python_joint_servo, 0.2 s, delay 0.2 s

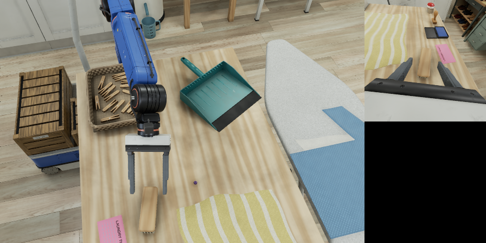R joints 85 11 83 -23 38 31, 272 -922 79, -19 -75 -64, -97 24 -1, 86. Camera 302 -1303 960, 11 56 -82, 98 -22 -1
arm.servo_j([1.491, 0.199, 1.457, -0.404, 0.669, 0.541])
arm.gripper.move(0.086)

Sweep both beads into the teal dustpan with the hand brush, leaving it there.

arm.servo_j([1.501, 0.231, 1.488, -0.428, 0.607, 0.569])
